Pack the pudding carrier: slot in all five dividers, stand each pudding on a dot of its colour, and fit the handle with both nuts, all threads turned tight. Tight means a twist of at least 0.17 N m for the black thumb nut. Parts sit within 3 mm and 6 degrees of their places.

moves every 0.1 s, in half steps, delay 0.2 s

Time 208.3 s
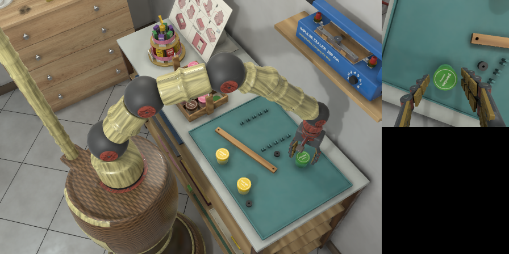C555 R585826444500600500416500554071e508686429

hold
hold
R497496500
hold
hold
R497476500
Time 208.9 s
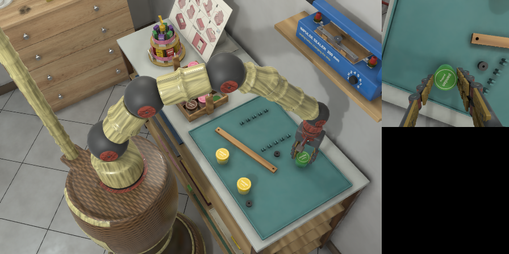C555 R586826444500600500416500554052e508686429

R496454501500504500500
R485446514500518500500
R471454528500532500500
R462466539500538500500
R459472541500538500500
R458482543501538501500
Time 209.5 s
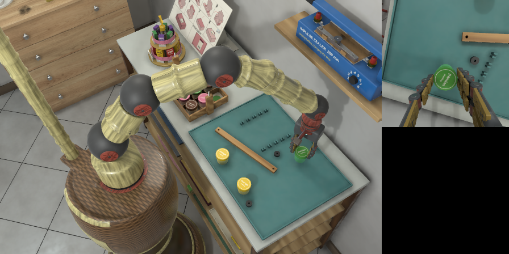C555 R583818447500600500423500564052e504679430

R458484543501540501500
R458484543500540500500
R456486544500538500500
R455488546501538501500
R455488546501540501500
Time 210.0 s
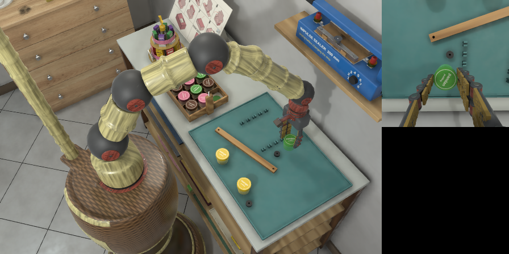C555 R573813458501600500450501587052e497673435

R455490543501540501500
R456490544500538500500
R456490544500538500500
R455490546501538501500
R456488544501538501500
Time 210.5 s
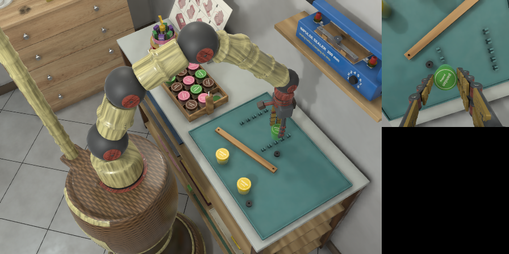C555 R561811470500600499484501599052e491669441

R455490543501540501500
R456490544500540500500
R456490544500538500500
R455490546500538500500
R455490546503538500500
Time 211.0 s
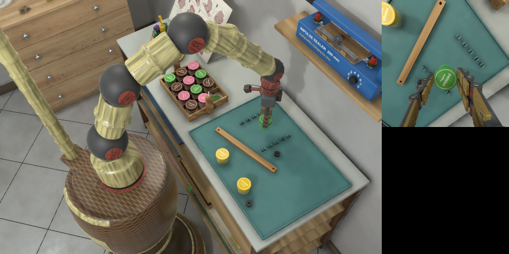C555 R550810482500600499519501598052e484665447

R456490544503540500500
R456490544501540501500
R456490544500538500500
R456490544500538500500
R456490544501538501500
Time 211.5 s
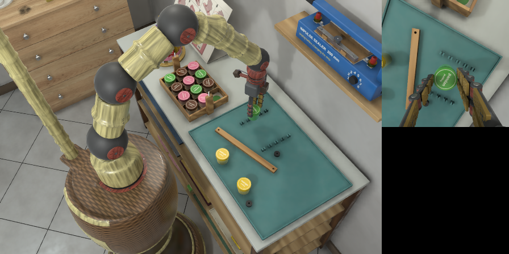C555 R539808493500600500552500585052e478663452

R456490544501540501500
R456490544501540501500
R456490544500538500500
R456490544501538499500
R456490544503540500500
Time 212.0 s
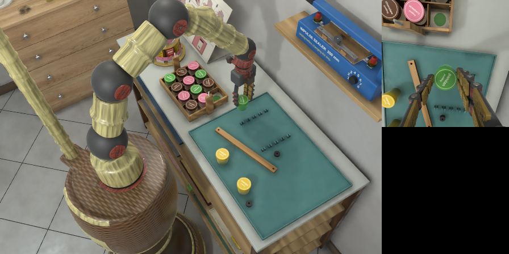C555 R528807505500600499579501561052e472662458

R456490541501540501500
R458490543501538501500
R459490544501538501500
R458490543500538500500
R456492544500540500500
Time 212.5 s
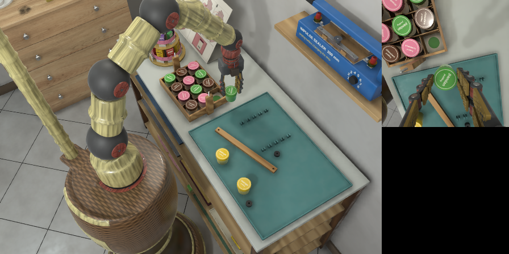C555 R516805518500600500596500527052e465661464

R456498544501540501500
R461506540501538501500
R464512534501534501500
R475518523501528501500
R487520512503522500500
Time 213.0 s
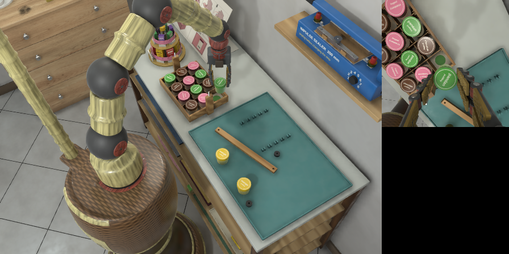C555 R506805528500600499600500495052e461661469

R496512501501512499500
R500502497500504500500
Re507500513
hold
hold
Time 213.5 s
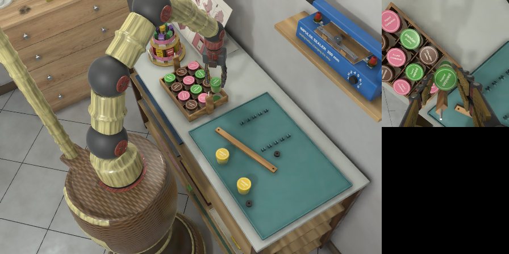C555 R502809532500600500598500479052e460664472

R500512497
R499528496
R497544494
R500546497
R500544497
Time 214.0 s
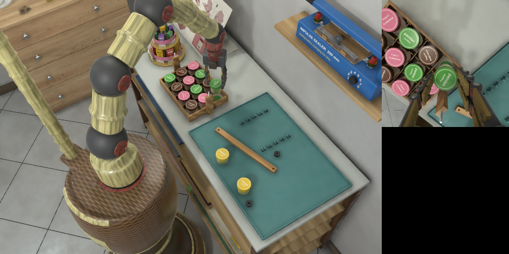C555 R502812532499600500598501479052e461665474

R500538497
R500526497
R500518497501500499510
R500506497501500499508
hold
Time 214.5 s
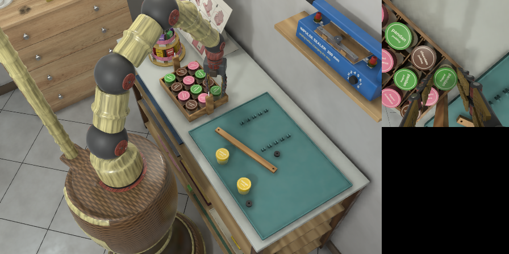C555 R502824532499600499598501479052e464672478

R500496497
hold
hold
hold
hold
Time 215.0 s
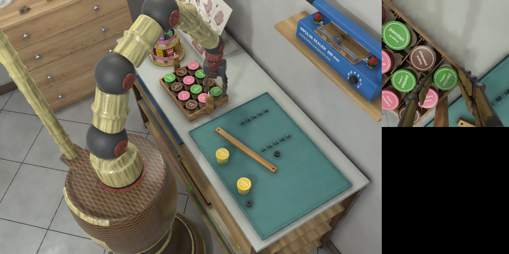C555 R502825532500600500598500479060e465673478

hold
hold
R503496494
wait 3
R500476497
R502454496500496500484
